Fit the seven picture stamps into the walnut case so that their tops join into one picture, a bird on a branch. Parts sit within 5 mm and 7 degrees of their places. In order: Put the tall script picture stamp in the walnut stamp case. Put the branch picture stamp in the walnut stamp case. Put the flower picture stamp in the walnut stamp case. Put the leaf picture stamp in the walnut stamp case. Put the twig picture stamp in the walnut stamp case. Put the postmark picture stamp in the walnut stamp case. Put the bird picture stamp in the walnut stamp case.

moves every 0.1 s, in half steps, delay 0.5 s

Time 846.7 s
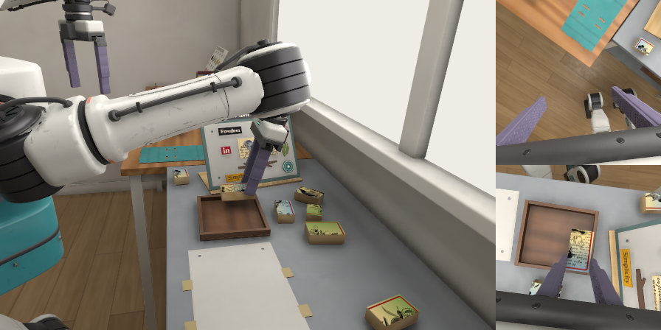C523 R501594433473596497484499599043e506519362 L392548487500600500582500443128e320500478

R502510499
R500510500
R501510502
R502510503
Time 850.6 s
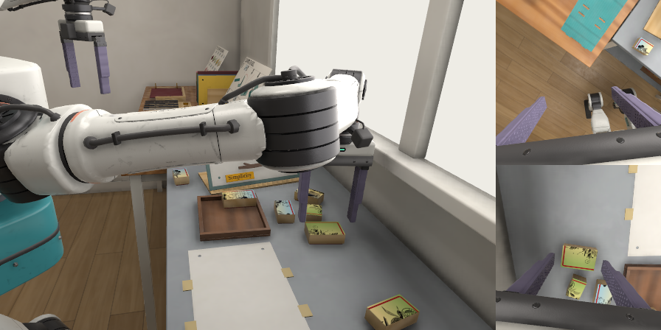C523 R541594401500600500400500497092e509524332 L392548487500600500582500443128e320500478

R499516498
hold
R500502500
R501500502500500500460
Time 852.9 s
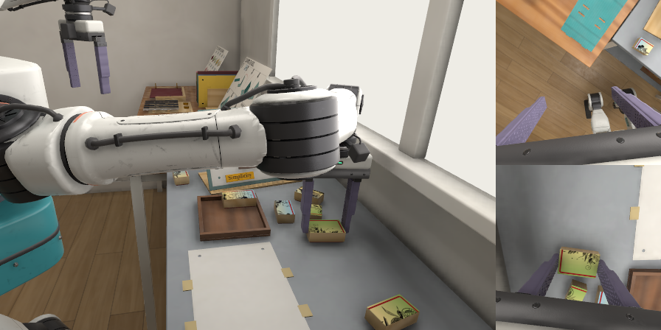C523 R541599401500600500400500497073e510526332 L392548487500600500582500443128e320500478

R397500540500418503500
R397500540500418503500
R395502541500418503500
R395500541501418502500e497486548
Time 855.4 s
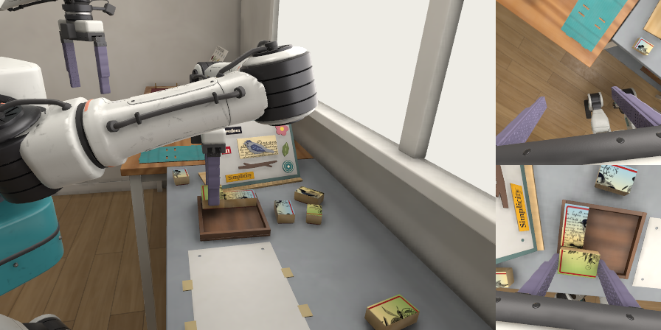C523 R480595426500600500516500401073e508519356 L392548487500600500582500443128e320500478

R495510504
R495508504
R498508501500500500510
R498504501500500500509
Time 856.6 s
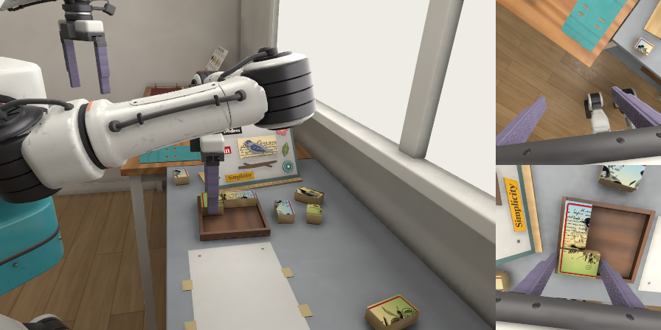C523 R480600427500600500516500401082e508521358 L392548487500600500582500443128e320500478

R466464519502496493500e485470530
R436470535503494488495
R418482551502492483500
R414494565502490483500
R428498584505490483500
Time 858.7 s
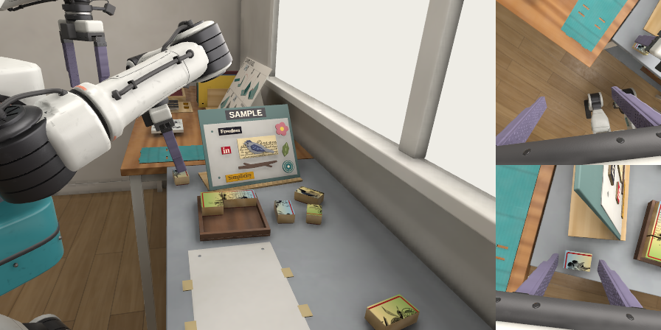C523 R455593467527596508530500405077e479513401 L392548487500600500582500443128e320500478

R500508500500500500460
R500504500500500500460
R500502500500500500460
R500500500500500500490
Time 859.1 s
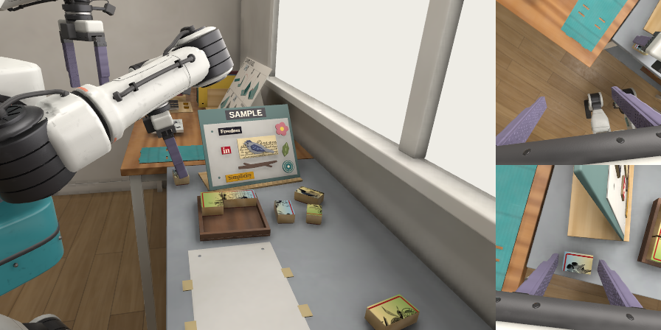C523 R455599467526596508531500405077e479516401 L392548487500600500582500443128e320500478

R500500500500500500490
R500500500500500500490
hold
hold
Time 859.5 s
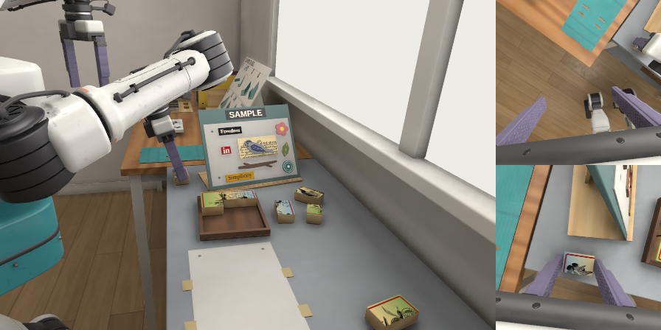C523 R455601467527596509531500405058e479517402 L392548487500600500582500443128e320500478

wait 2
R500484500
R502464496500502500500
R503444478500512500500
R505434451500526500500
R509456417498544501500
R512486389498558501500e533468451
R516500378498564501500
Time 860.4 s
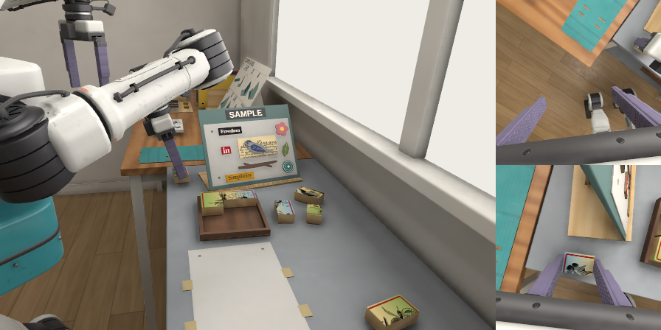C523 R455598467527596508530500405058e479517402 L392548487500600500582500443128e320500478

R521500377497568500500
R537502382497572500500
R556502393497576500500
R574500409497576502500e547500415
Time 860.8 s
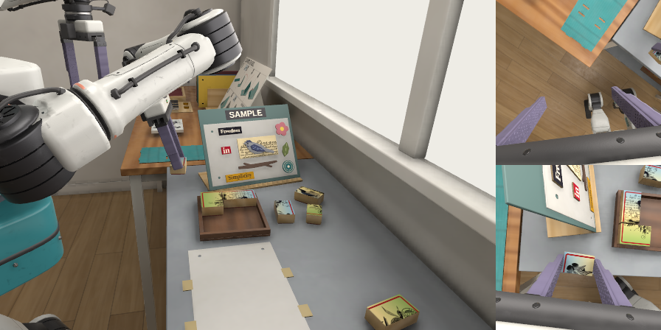C523 R457588453527596502505501400058e483509395 L392548487500600500582500443128e320500478

R589500425498574501500
R599502445497570500500
R606502460497566500500
R605504466499562498500
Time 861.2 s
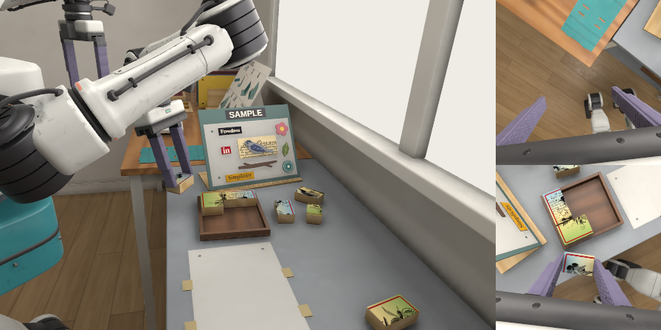C523 R463588427525596489454501411058e492505381 L392548487500600500582500443128e320500478

R596508470499556498500e514516453
R566516481499538498500
R534520491500520497500
R515516496
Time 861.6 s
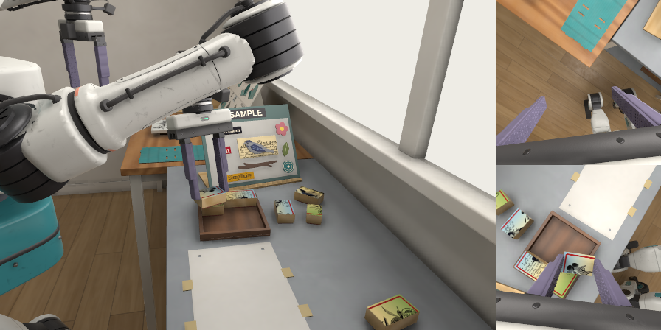C523 R483588412513596476414499449058e502507362 L392548487500600500582500443128e320500478

hold
hold
hold
R498500501
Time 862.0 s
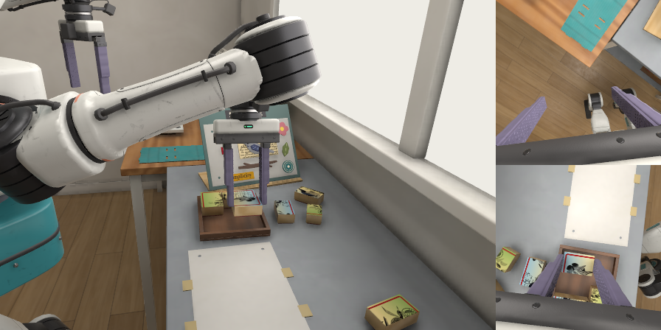C523 R501590406504596473402499483058e506511351 L392548487500600500582500443128e320500478

R500504503
R500510503
R500510500
R500510500
R500510500
R500510500
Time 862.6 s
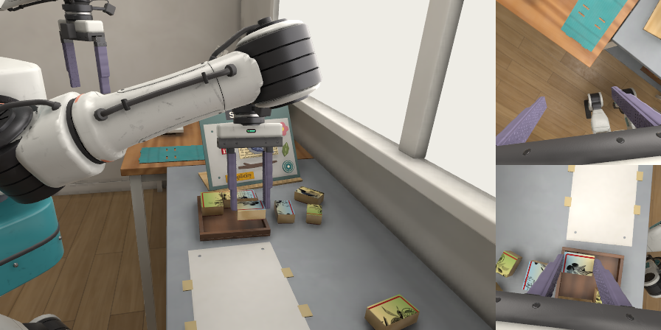C523 R502592406504596473401500484058e506512351 L392548487500600500582500443128e320500478

R500510500
R500510500
R502510499
R503510498
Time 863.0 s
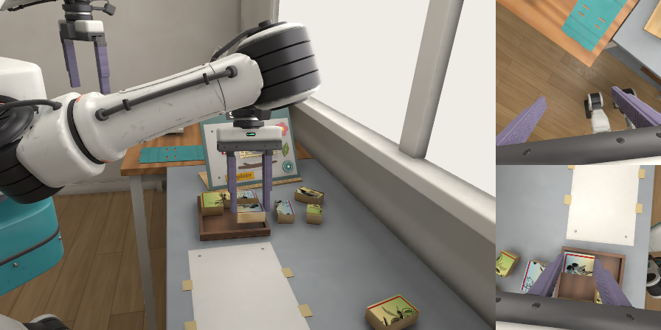C523 R502594406504596473401500484058e507513352 L392548487500600500582500443128e320500478

R505508496
R505508496
R502508499499500498500
R503508500499500498510
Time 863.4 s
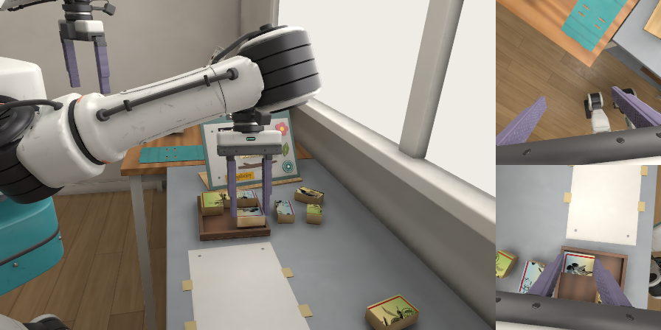C523 R502596406504596473401500484058e507514352 L392548487500600500582500443128e320500478

R503504500500500500509
hold
hold
hold
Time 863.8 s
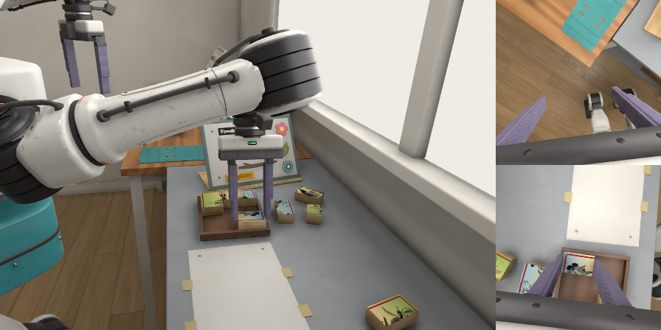C523 R503598406504596473401499484058e507515351 L392548487500600500582500443128e320500478

hold
hold
hold
hold
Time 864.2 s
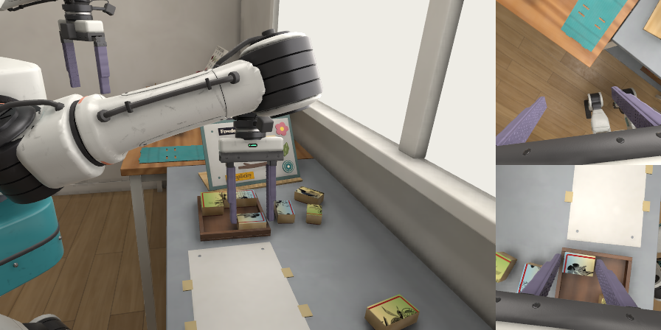C523 R503599406504596473401500484068e507515352 L392548487500600500582500443128e320500478

R500482500
R503466495502504499500
R525466470508520501500
R551474442516538500490
R569486426520548500500
R574496419522552498500
R577502417522556496500
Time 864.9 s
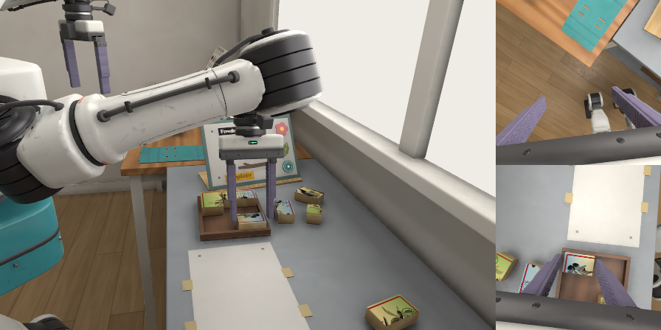C523 R503596406504596473401500484067e507515351 L392548487500600500582500443128e320500478

R582502416521556491500
R583500415521556488500
R583500415520556487500
R586500415516556485500
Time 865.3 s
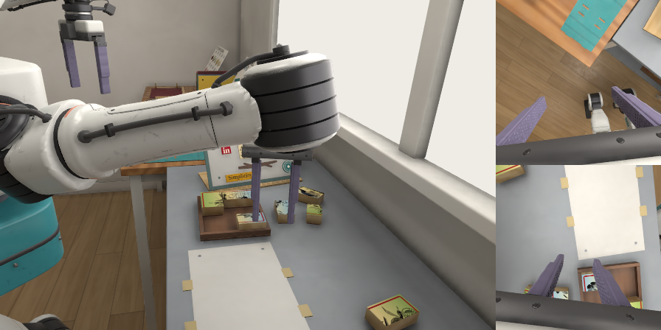C523 R515592392498599486401500514057e508518331 L392548487500600500582500443128e320500478

R587498414514556482500
R585498413512554480500
R580500420511550481500e468540469
R558504442506536485500e479530483
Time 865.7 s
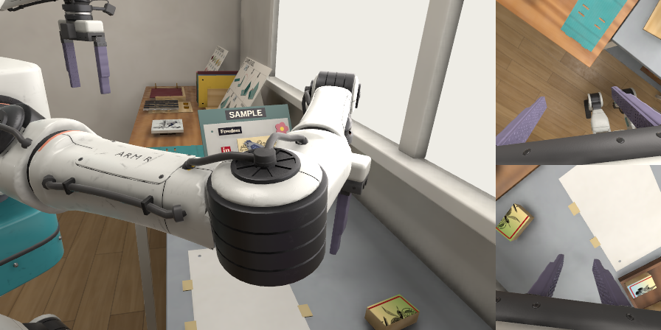C523 R533592373502600504416499555057e502534305 L392548487500600500582500443128e320500478

R537508466503520490500
R518506484501510494500
hold
hold
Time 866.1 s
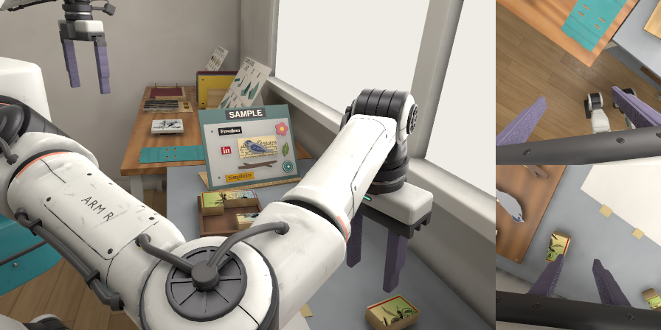C523 R551592354518598512446499584057e493547293 L392548487500600500582500443128e320500478

R501508502
R503518500497500500500
R502526499
R500530500
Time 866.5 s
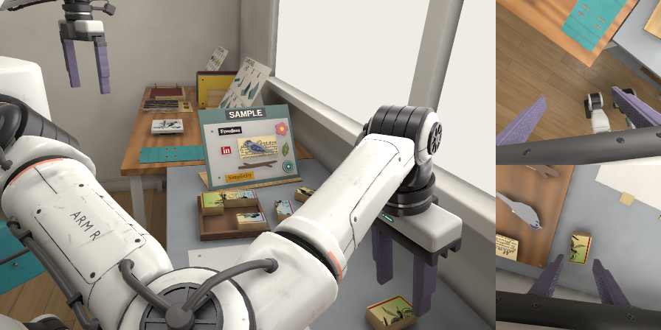C523 R558593347525596512459499591057e489551290 L392548487500600500582500443128e320500478

R500524500
R500516500502500499460
R500510500502502499460
R500504500500500500460
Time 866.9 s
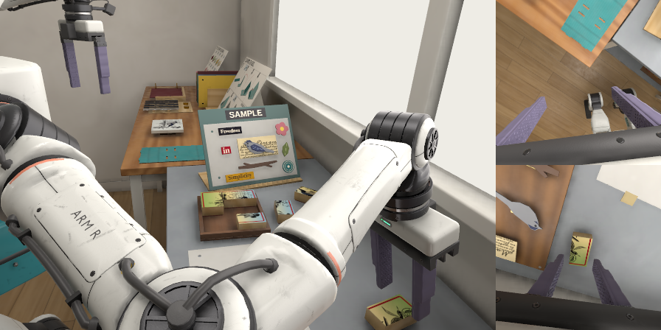C523 R558596347525596510459501591057e489551290 L392548487500600500582500443128e320500478

hold
R500500500500500500460
R500500500500500500462
hold
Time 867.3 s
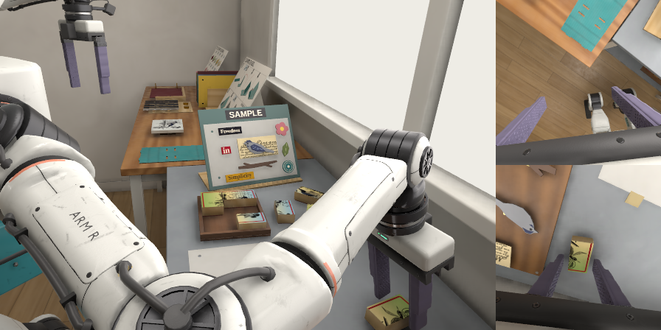C523 R558601347526596511459501591057e488552289 L392548487500600500582500443128e320500478

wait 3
R500484500
R497466502503498500500
R485444514503486500500e509498508
R471432525500470500500e510498510
R449454542498444501500e505500506
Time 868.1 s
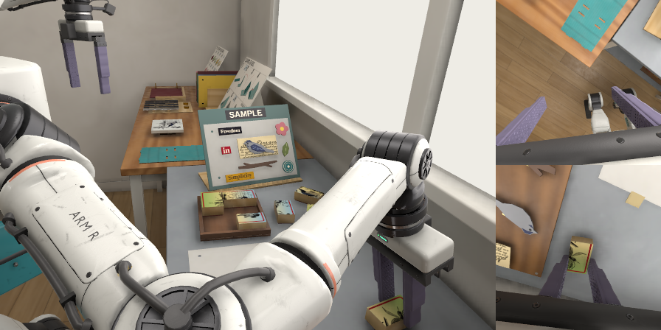C523 R558601347526596511459501591038e488552289 L392548487500600500582500443128e320500478

R430484557498422501500
R421498564500414500500
R418500564501412502500
R418500564501412502500e512490509
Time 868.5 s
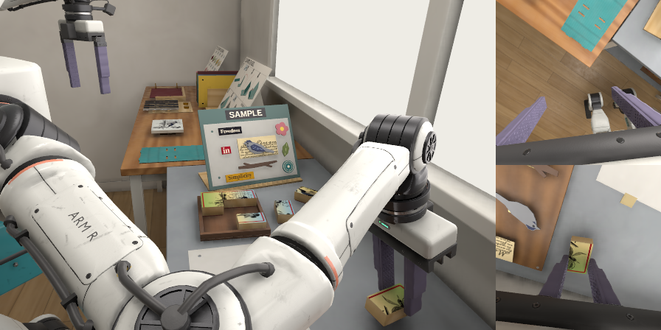C523 R557594348525596513455500589038e489552289 L392548487500600500582500443128e320500478

R420500563501412502500e519486518
R418500561501414502500e523476523
R418498561501414502500e528466529
R419500558500412500500
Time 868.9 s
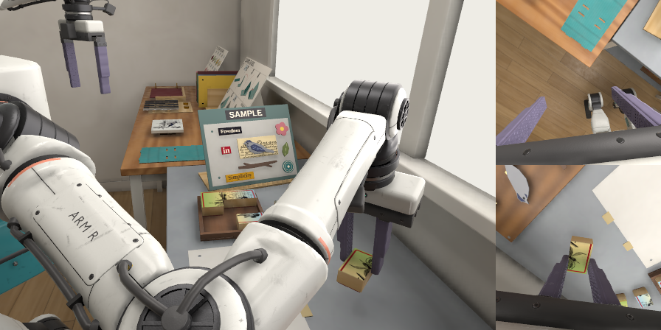C523 R542588360516596523415501553038e489551290 L392548487500600500582500443128e320499478

R420500557500412500500
R419502556501414502500
R422500556501414502500
R422500556501412502500
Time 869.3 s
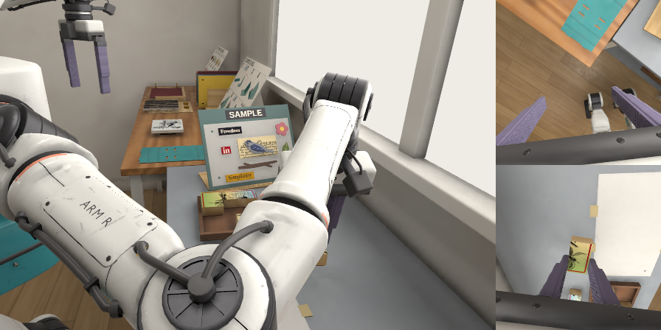C523 R524587374497596527401501488038e493547293 L392548487500600500582500443128e320499478

R423500555501414502500
R429502553500418500500e521438595
R437506546500426500500
R456514532501450502500
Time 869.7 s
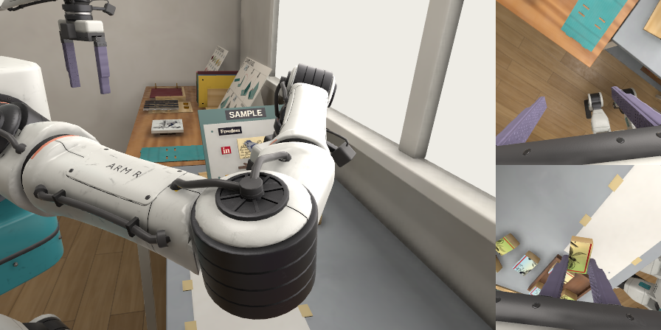C523 R506588387481596519430500428038e500536303 L392548487500600500582500443128e320500478

R477522516501474502500
R492514506501490502500
hold
hold
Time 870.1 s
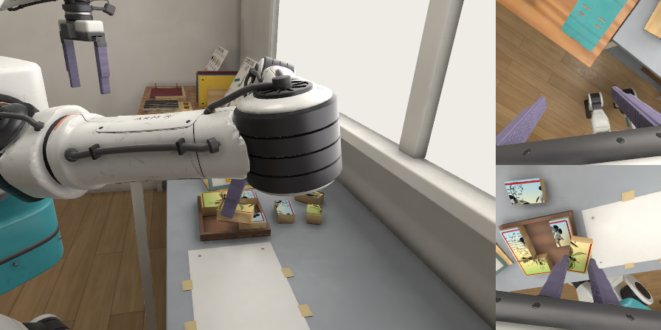C523 R489588399473596502490500401038e507522323 L392548487500600500582500443128e320500478

hold
R500502500502500499500
R499506498
R499510498
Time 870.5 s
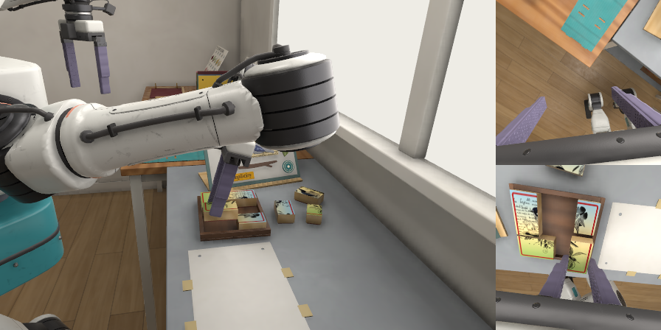C523 R483591404473596495516500401038e508519333 L392548487500600500582500443128e320500478

R499512498
R502510499
R503510500
R503510500
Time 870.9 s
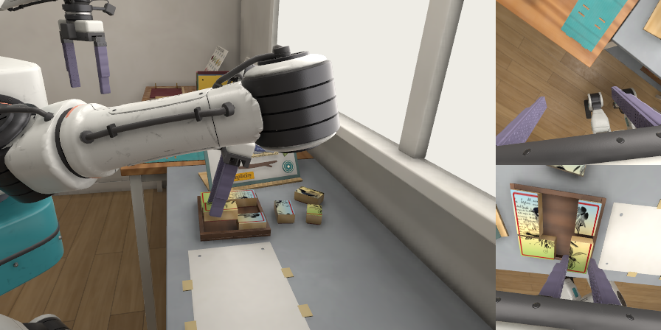C523 R483592404473596496516501401038e508519332 L392548487500600500582500443128e320500478

R503510500
R501510502
R500510500
R498510497
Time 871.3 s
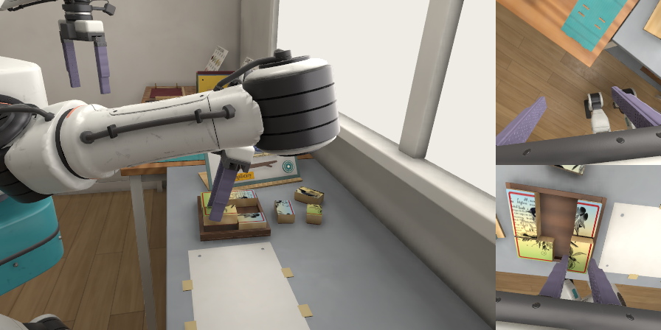C523 R483594404473596496516500401038e508520332 L392548487500600500582500443128e320500478

R496510495
R498508494
R500508497
R499508498500500500510
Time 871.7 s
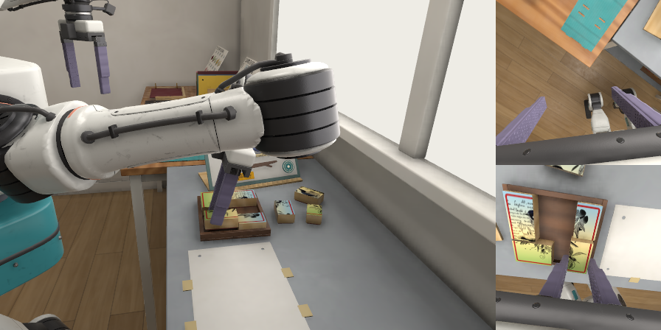C523 R483596404473596496516501401038e509520333 L392548487500600500582500443128e320500478

R499504498500500500509
hold
R500500500
hold
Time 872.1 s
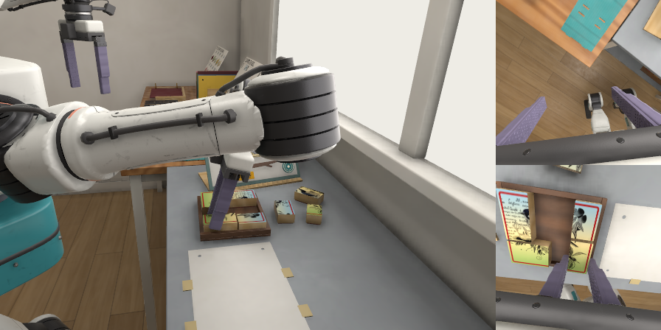C523 R483598403473596496516501401038e509521332 L392548487500600500582500443128e320500478

hold
hold
hold
R500488500
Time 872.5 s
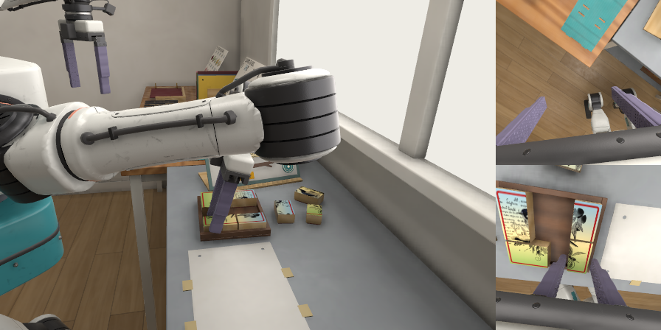C523 R483599403473596496516501401047e509522332 L392548487500600500582500443128e320500478

R506474501499500498500
R530466509499506496500
R559466520501510492520e496480508
R584482526500514487500
R600496531500518484500
R606502531500520484500
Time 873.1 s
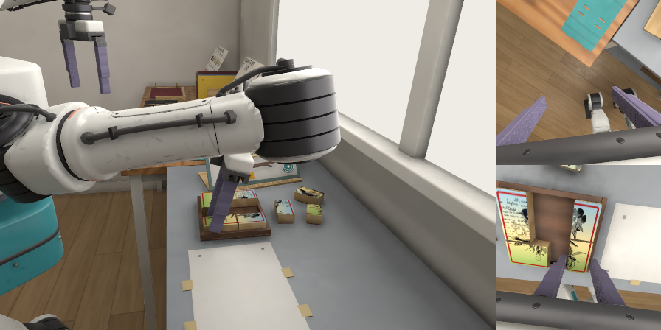C523 R483598403473596496516501401047e509522332 L392548487500600500582500443128e320500478

R606500531500520484500
R606502531500518484500e500492538
R606502531499518483500e497490545
R600502531498518484500e497494551
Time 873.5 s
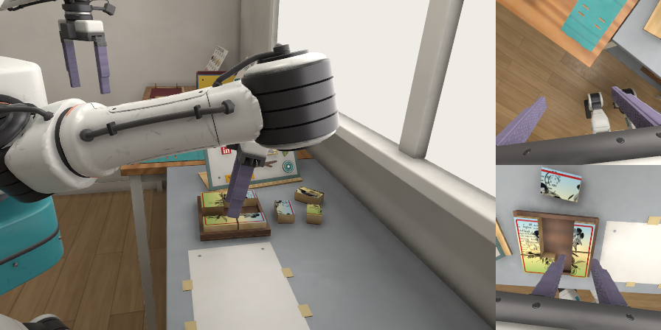C523 R495592407479598498508500400062e508518333 L392548487500600500582500443128e320500478

R589504527499516486500
R563510519500510490500
R536514510499506493500
R517510505
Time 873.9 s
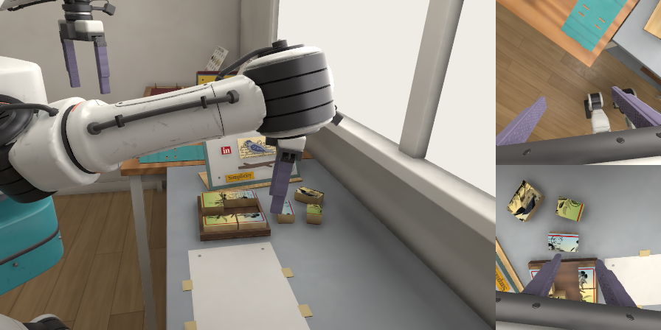C523 R518592414489599500494500400067e509517341 L392548487500600500582500443128e320500478

hold
hold
hold
hold
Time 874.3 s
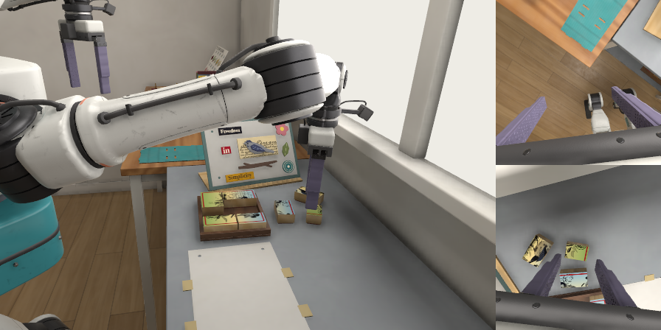C523 R537593419498600499482499402067e508517351 L392548487500600500582500443128e320500478

hold
hold
R499500498
hold
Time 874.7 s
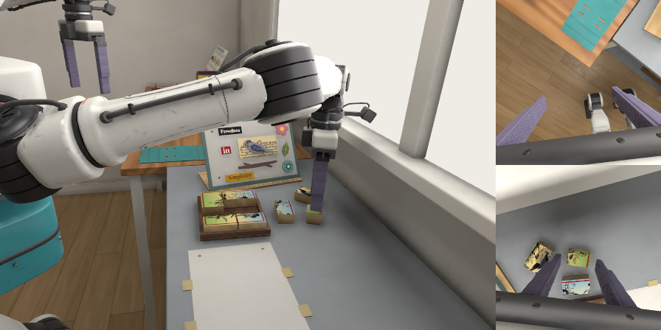C523 R539594419500600499481499402067e508518352 L392548487500600500582500443128e320500478

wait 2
R500508500502502499500
R500518500
R500526500
R500530500
R500524500
